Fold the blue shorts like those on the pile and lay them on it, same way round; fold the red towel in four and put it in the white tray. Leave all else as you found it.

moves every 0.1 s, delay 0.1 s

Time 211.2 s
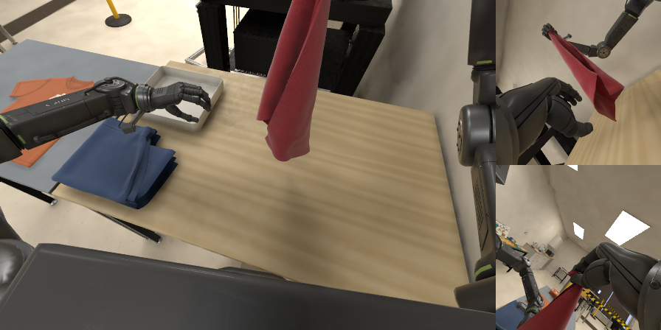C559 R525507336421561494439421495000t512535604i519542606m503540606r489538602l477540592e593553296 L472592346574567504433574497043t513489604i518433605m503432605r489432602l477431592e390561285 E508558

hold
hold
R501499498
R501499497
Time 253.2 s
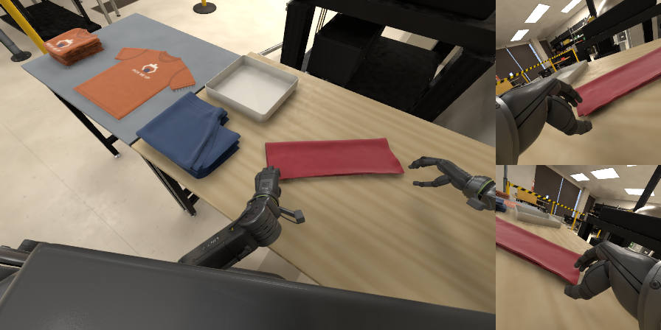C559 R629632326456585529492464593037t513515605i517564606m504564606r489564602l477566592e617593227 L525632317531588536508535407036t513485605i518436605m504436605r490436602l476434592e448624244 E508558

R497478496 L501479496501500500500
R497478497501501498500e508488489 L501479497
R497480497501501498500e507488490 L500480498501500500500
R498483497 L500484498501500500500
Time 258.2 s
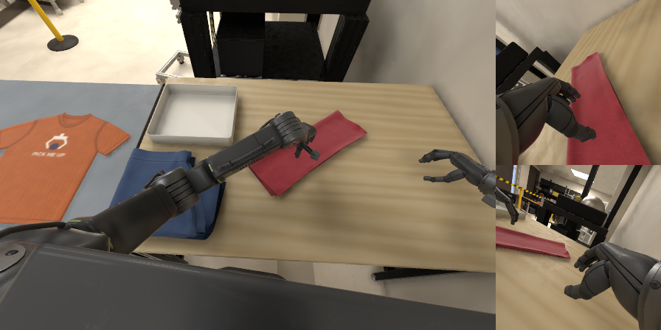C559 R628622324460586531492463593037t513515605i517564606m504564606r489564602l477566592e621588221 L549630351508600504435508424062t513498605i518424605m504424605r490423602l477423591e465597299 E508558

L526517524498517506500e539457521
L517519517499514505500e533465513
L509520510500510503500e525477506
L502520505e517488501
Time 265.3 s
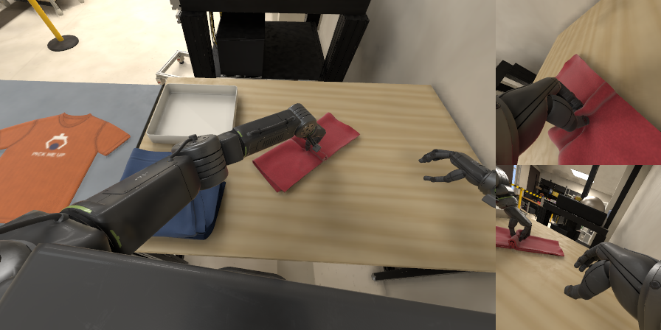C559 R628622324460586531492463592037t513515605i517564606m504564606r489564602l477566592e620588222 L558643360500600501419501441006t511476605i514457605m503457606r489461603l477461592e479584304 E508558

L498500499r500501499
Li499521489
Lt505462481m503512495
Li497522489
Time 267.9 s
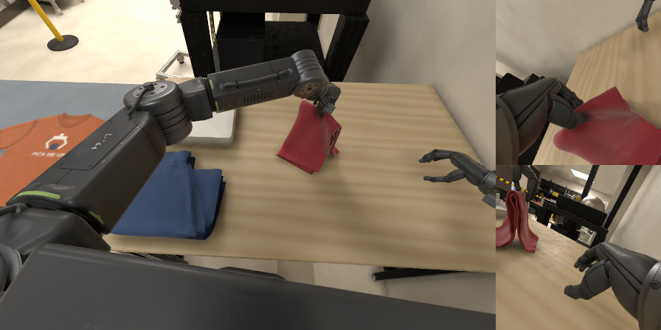C559 R628622324460586531492463592037t513515605i517564606m504564606r489564602l477566592e620588221 L557602360511599508422513439003t513473605i519456606m502458607r489461602l477461592e463564317 E508558

L493470502503497496500
L492471503504495496500
L489472505505494495500
L486472507505493495500
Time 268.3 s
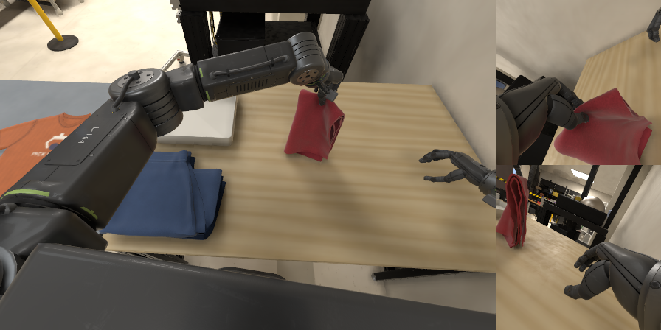C559 R628622324460586531492463592037t513515605i517564606m504564606r489564602l477566592e620588221 L554591362516598514426521436003t513473605i519456606m502458607r489461602l477461592e458559318 E508558

L483473509504493495500
L480474511504493495500
L479476511504493495500
L480478511504493495500
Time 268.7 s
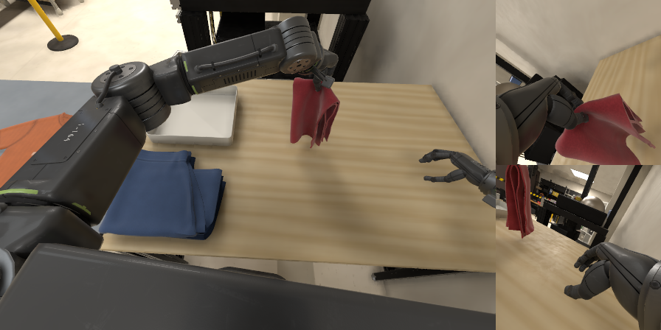C559 R628622324460586531492463592037t513515605i517564606m504564606r489564602l477566592e620588221 L549583365519596519432527432003t512473605i519456606m502458607r489461602l477461592e454558319 E508558

L482482510504494496500
L486486508503495497500
L490491505
hold
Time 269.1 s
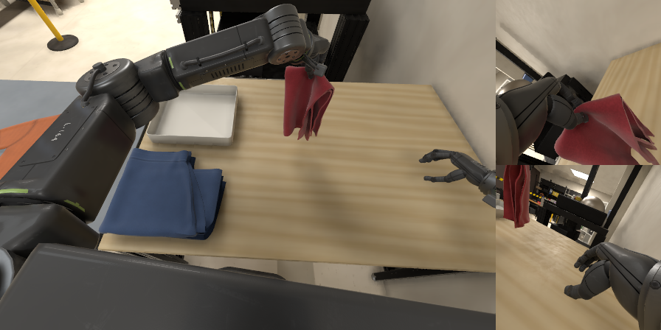C559 R628622324460586531492463592037t513515605i517564606m504564606r489564602l477566592e621588221 L544577369522594525438533429003t512473605i519456606m502458607r489461602l477461592e449556319 E508558

hold
hold
hold
hold
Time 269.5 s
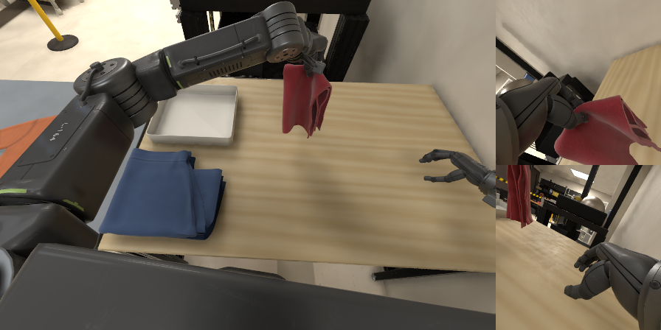C559 R628622324460586531492463592037t513515605i517564606m504564606r489564602l477566592e620588221 L543576369522594525439533428003t512473605i519456606m502458607r489461602l477461592e448556319 E508558

hold
hold
hold
hold
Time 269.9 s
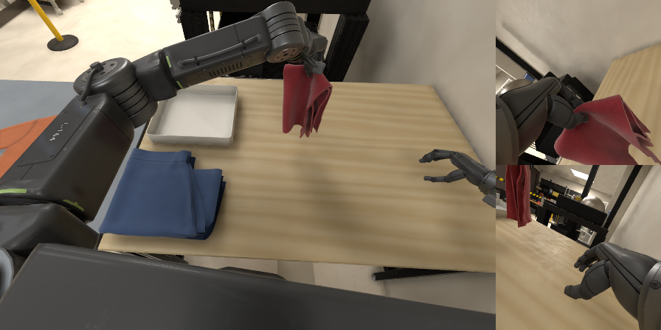C559 R628622324460586531492463592037t513515605i517564606m504564606r489564602l477566592e620588221 L543576369522594525439533428003t512473605i519456606m502458607r489461602l477461592e448556319 E508558

hold
hold
hold
hold
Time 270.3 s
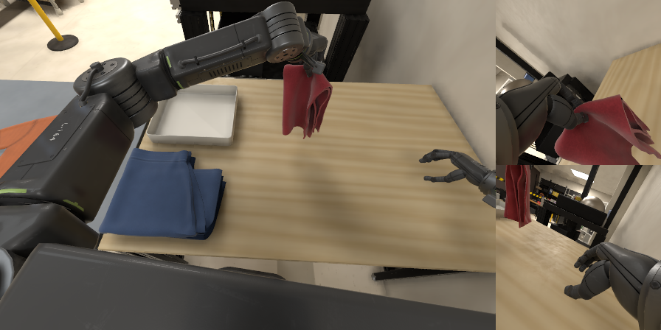C559 R628622324460586531492463592037t513515605i517564606m504564606r489564602l477566592e620588221 L543576369522594525439533428003t512473605i519456606m502458607r489461602l477461592e448556319 E508558

hold
hold
hold
hold
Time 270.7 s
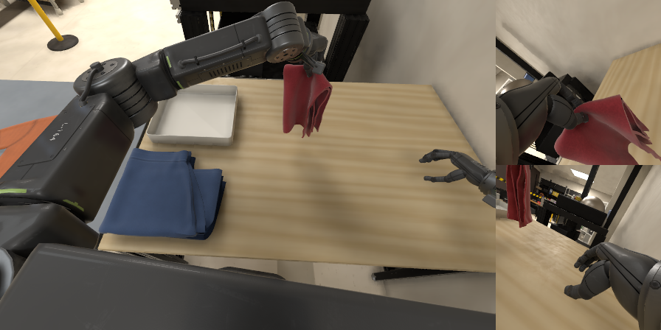C559 R628622324460586531492463592037t513515605i517564606m504564606r489564602l477566592e620588221 L543576369522594525439533428003t512473605i519456606m502458607r489461602l477461592e448556319 E508558

hold
hold
hold
hold
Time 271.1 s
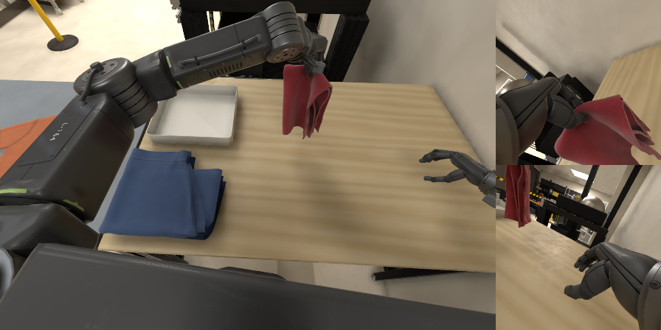C559 R628622324460586531492463592037t513515605i517564606m504564606r489564602l477566592e620588221 L543576369522594525439533428003t512473605i519456606m502458607r489461602l477461592e448556319 E508558

hold
hold
hold
hold
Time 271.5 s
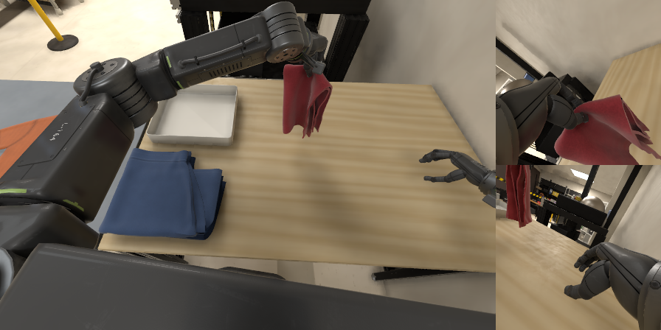C559 R628622324460586531492463592037t513515605i517564606m504564606r489564602l477566592e620588221 L543576369522594525439533428003t512473605i519456606m502458607r489461602l477461592e448556319 E508558

hold
hold
hold
hold
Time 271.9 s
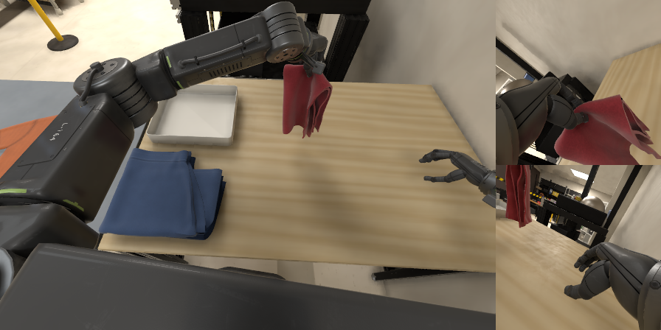C559 R628622324460586531492463592037t513515605i517564606m504564606r489564602l477566592e620588221 L543576369522594525439533428003t512473605i519456606m502458607r489461602l477461592e448556319 E508558

hold
L495498502501499499500
L491496505501498499500
L486494509501496499500
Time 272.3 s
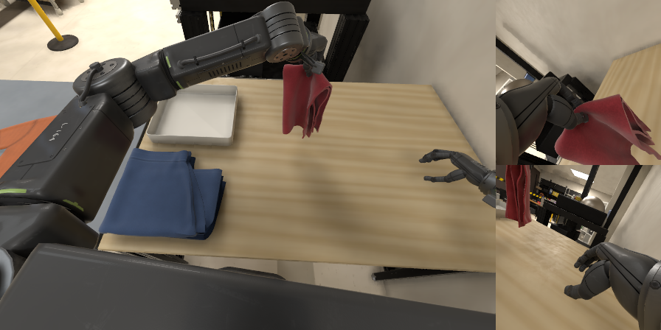C559 R628622324460586531492463592037t513515605i517564606m504564606r489564602l477566592e620588221 L543576370522594526439534428003t512473605i519456606m502458607r489461602l477461592e447556319 E508558

L483493511501495499500
L481492513501495499500
L479492513502495499500
L479493513502495499500
